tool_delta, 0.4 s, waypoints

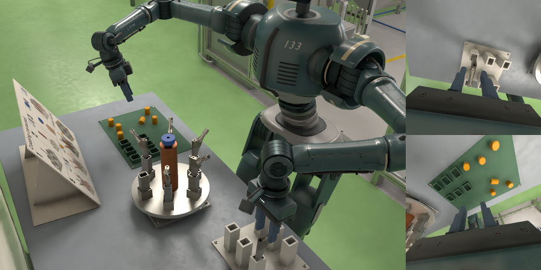R -248 713 1259, 29 96 5, -18 1 98, 32. L 151 724 655, -1 100 0, -51 0 86, 34. Base. Camera 895, 1 57 82, 100 -1 0

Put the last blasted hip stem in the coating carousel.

R500500500 L500499550501499501500 B500500500
